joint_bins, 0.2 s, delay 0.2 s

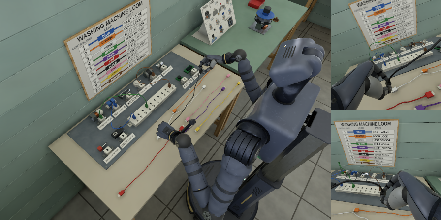R joints 5 14 15 131 41 -83 28, 490 -222 263, 26 58 -77, 97 -20 17, 5, tips 14 32 124, 16 61 125, 6 45 63, -10 43 56, -22 42 51. L joints -12 29 -8 136 19 -63 37, 433 181 162, 23 -34 -91, -97 -7 -22, 6, tips 15 -32 125, 16 -60 126, 6 -45 63, -10 -43 56, -22 -42 50. Torso joints 782. Base. Camera 77 681 1194, 35 -47 -81, -78 -62 3

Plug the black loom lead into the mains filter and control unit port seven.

128 128 128 127 128 128 128 0 128 128 128 128 128 128 128 128 128 128 128 128 128 128 128 130 127 127 127 127 126 129 0 128 128 128 128 128 128 128 128 128 128 128 128 128 128 128 128 128 128 128
